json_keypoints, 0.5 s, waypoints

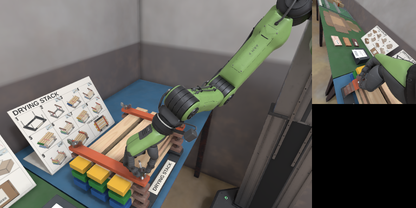R 568 -380 189, 0 2 -100, 71 -70 -2, 15, tips 15 31 125, 23 60 126, 6 62 125, -11 43 56. Base. Camera 850 -150 609, -72 -49 -50, -57 82 3
{"arm": {"points": [567.5, -382.8, 308.9, 555.3, -367.7, 189.2, 579.9, -392.1, 188.6], "thumb": [14.7, 31.4, 124.5], "index": [23.2, 59.7, 125.9], "middle": [6.2, 62.4, 125.2], "ring": [-10.7, 43.3, 55.8]}, "base": [0.0, 0.0, 0.000]}

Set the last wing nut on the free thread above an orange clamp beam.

{"arm": {"points": [568.1, -382.7, 302.1, 561.0, -372.7, 182.3, 575.3, -386.9, 182.0], "thumb": [15.6, 42.4, 121.6], "index": [22.0, 52.9, 123.8], "middle": [6.1, 57.5, 123.4], "ring": [-10.8, 43.3, 55.9]}, "base": [-0.1, 0.0, 0.000]}
